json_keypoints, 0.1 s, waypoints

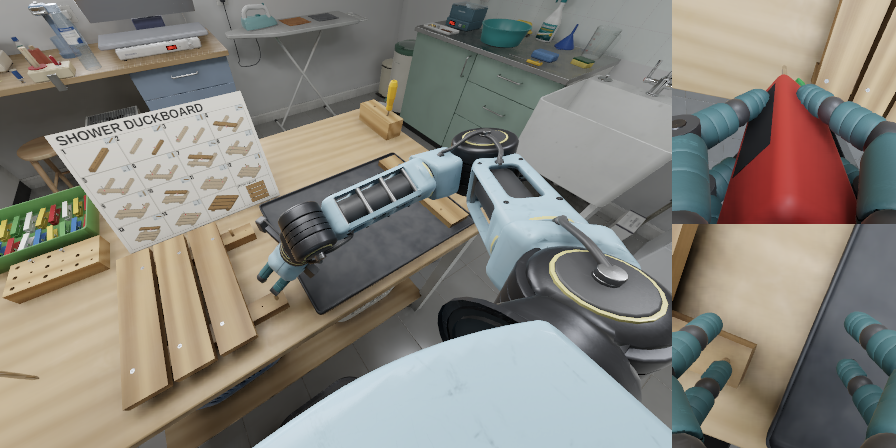R 395 -80 70, 36 15 -92, 38 -93 -1, 77, tips 19 -47 131, 19 46 131, -19 46 132, -19 -46 130. L 390 322 262, 0 0 -100, 20 -98 0, 15, tips 22 15 128, 19 -16 130, -19 -15 129, -19 18 131. Base. Head -32 52. Camera 117 -39 554, 53 -33 -78, -52 -85 0
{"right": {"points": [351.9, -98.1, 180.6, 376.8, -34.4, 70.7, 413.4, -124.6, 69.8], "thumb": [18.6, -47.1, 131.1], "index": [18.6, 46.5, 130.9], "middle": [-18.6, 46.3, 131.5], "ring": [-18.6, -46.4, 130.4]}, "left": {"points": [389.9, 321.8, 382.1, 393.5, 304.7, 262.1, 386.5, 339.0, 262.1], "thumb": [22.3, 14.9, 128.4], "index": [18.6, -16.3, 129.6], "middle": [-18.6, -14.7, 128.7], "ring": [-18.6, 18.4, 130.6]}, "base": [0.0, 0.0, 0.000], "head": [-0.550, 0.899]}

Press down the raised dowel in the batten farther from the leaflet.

{"right": {"points": [353.2, -97.9, 159.5, 378.4, -34.4, 49.4, 415.1, -124.9, 48.9], "thumb": [18.6, -47.4, 131.1], "index": [18.6, 46.7, 130.8], "middle": [-18.6, 46.7, 131.5], "ring": [-18.6, -46.6, 130.9]}, "left": {"points": [391.0, 321.6, 382.5, 393.0, 312.4, 262.4, 388.6, 332.4, 262.6], "thumb": [18.6, -14.8, 109.5], "index": [15.6, 26.7, 98.6], "middle": [-21.6, 28.3, 91.7], "ring": [-21.6, -26.7, 97.5]}, "base": [0.0, -0.3, -0.001], "head": [-0.556, 0.899]}
